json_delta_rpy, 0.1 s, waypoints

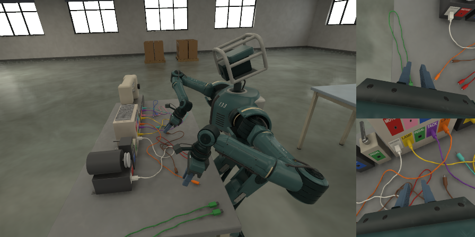R 410 -128 94, 61 -11 -79, -19 -98 0, 29. L 356 372 158, 37 -6 -93, -17 -99 -1, 23. Base. Camera 427 885 672, -9 -89 -45, -99 11 -3

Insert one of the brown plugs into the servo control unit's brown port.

{"right": {"position": {"x": -1.2, "y": -1.3, "z": -0.6}, "rotation": {"roll": 0.1, "pitch": -0.1, "yaw": 0.0}}, "left": {"position": {"x": -0.7, "y": -0.5, "z": 0.8}, "rotation": {"roll": 0.1, "pitch": -0.1, "yaw": 0.0}}, "base": {"forward": -26.0, "left": -32.0, "turn_left": 0.0}}
